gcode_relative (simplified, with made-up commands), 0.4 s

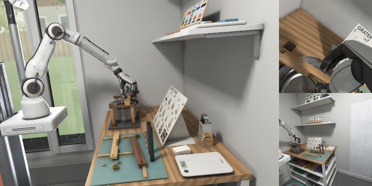R 617 299 194, -11 1 -99, 99 -4 -11, 40, tips 21 36 177, 34 97 178, 9 97 178, -14 58 93, -30 56 85. Base. Camera 656 -1246 554, 3 98 -21, 100 -5 -8

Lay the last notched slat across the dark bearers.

G91 G1 X-0.3 Y0.0 Z28.9 A0.0 B0.0 C0.0 S39.8
